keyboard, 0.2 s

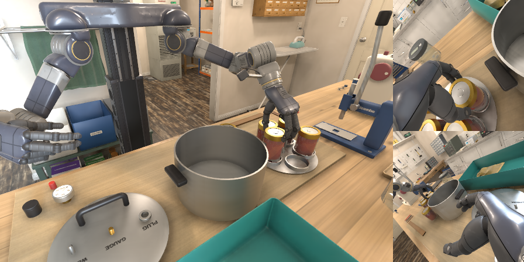R -300 246 413, 62 34 71, 76 0 -65, 80, tips 15 -1 124, 24 94 125, 6 95 125, -10 40 66, -21 39 60. L 247 326 558, 0 100 1, -56 -1 83, 58, tips 15 -11 124, 24 -84 125, 6 -83 125, -10 -43 55, -22 -42 50. Base. Camera 450, 0 50 86, 100 0 0

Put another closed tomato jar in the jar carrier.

R> x1 L> f10 x15
